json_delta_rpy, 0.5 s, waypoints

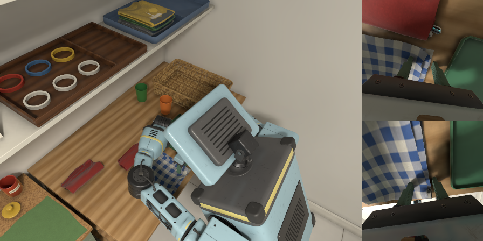R 387 -59 815, 0 9 -100, 0 -100 -9, 48. L 528 -65 815, 0 8 -100, 0 -100 -8, 48. Base. Camera 91 515 1867, 34 -58 -74, -82 -56 7

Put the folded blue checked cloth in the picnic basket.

{"right": {"position": {"x": 0.6, "y": 3.7, "z": -3.2}, "rotation": {"roll": 0.1, "pitch": -0.1, "yaw": -0.2}, "grip": 0.33}, "left": {"position": {"x": 0.0, "y": 4.3, "z": -4.3}, "rotation": {"roll": 0.4, "pitch": 0.3, "yaw": 0.0}, "grip": 0.33}}
